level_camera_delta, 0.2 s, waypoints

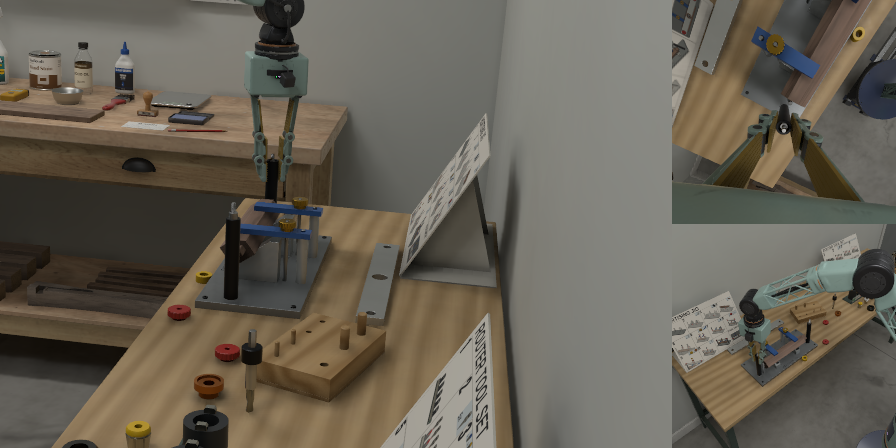R -100 547 2065, 1 100 0, -97 1 -24, 25. Camera 1558, 2 30 95, 100 -6 0

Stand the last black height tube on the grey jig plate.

R500513500500500499475
